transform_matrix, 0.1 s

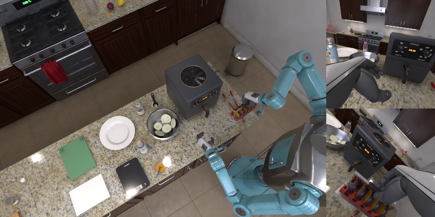R 410 -155 307, 0 0 -100, 89 -45 0, 9, tips 14 35 124, 20 58 125, 4 59 126. L 531 101 190, 3 -75 -66, -100 -3 -1, 46, tips 15 -16 124, 21 -77 125, 4 -78 125. Base. Camera 498 523 1418, 28 -34 -90, -86 -50 -8
right matrix: 0.447 0.895 -0.005 0.410 0.895 -0.447 -0.003 -0.155 -0.005 -0.003 -1.000 0.307; gripper: 0.009; thumb: 0.014 0.035 0.124; index: 0.020 0.058 0.125; middle: 0.004 0.059 0.126
left matrix: 0.019 -0.999 0.030 0.531 -0.657 -0.035 -0.753 0.101 0.754 -0.006 -0.657 0.190; gripper: 0.046; thumb: 0.015 -0.016 0.124; index: 0.021 -0.077 0.125; middle: 0.004 -0.078 0.125
base: 0.000 0.000 0.000

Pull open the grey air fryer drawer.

right matrix: 0.447 0.895 -0.005 0.409 0.895 -0.447 -0.004 -0.156 -0.005 -0.003 -1.000 0.309; gripper: 0.000; thumb: 0.016 0.055 0.116; index: 0.020 0.046 0.121; middle: 0.004 0.051 0.122
left matrix: 0.018 -0.999 0.031 0.530 -0.657 -0.035 -0.753 0.101 0.754 -0.007 -0.657 0.190; index: 0.021 -0.078 0.125; middle: 0.004 -0.077 0.125
base: 0.004 0.006 -0.019
